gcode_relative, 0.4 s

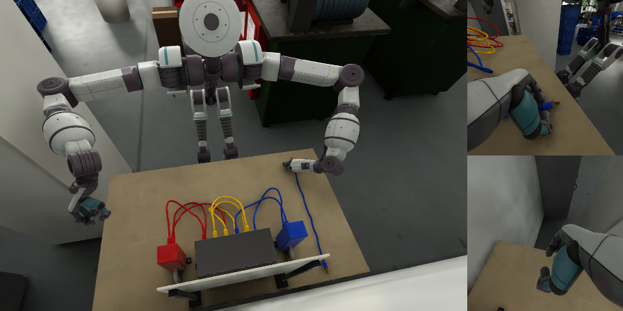R 720 -527 205, 50 35 -79, -1 -91 -41, 16, tips 24 32 133, 26 83 135, 9 55 92. L 489 383 -1, -51 4 -86, 7 100 0, 16, tips 25 -33 133, 26 -83 135, 9 -54 93. Base. Camera 1073 -98 1069, -54 13 -83, 19 98 3

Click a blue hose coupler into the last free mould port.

T1 G91 G1 X0.0 Y0.0 Z0.0 A0.0 B0.0 C0.0 S16.8
T2 G91 G1 X-2.4 Y0.7 Z3.2 A0.2 B-0.1 C0.0 S7.2
T2 M100 (thumb) -0.2 -4.4 -0.2
T2 M100 (index) 0.3 7.1 0.0
